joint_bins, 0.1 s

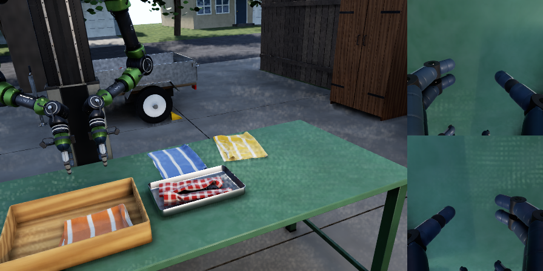R joints -50 -27 103 -37 -55 -113, 273 -74 88, 0 0 -100, -100 0 0, 53, tips 0 -36 145, 12 34 146, -12 35 147. L joints -52 -26 103 -38 -55 -112, 274 68 89, 1 0 -100, 100 0 1, 53, tips 0 36 145, 12 -35 147, -12 -34 147. Torso joints 838. Base. Camera 1538 38 673, -86 34 -39, 38 92 -5

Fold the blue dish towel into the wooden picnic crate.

127 129 128 128 127 129 108 128 128 128 128 128 128 128 128 128 129 127 128 128 129 127 108 128 128 128 128 128 128 128 128 128 128 128 133 128
